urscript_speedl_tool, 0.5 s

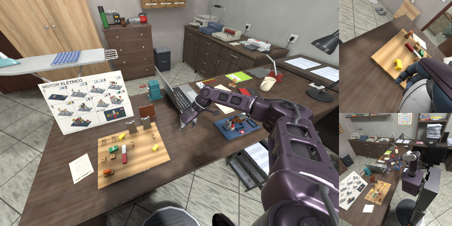R 91 497 374, 0 100 -1, -91 0 -42, 42, tips 13 2 104, 12 77 105, 5 37 62, -9 34 55, -18 32 50. Base. Head -13 46. Camera 613, 0 72 70, 100 0 0

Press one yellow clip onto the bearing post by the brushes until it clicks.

speedl(in_tool([-0.023, 0.141, 0.016, 0.01, -0.01, -0.72]), a=5)
rq_move(119)
set_thumb([0.000, 0.000, 0.000])
set_index([0.000, 0.000, 0.000])
set_middle([0.000, 0.000, 0.000])
set_ring([0.000, 0.000, 0.000])
set_little([0.000, 0.000, 0.000])
set_base([0.000, 0.000, 0.000])
set_head([0.00, 0.00])
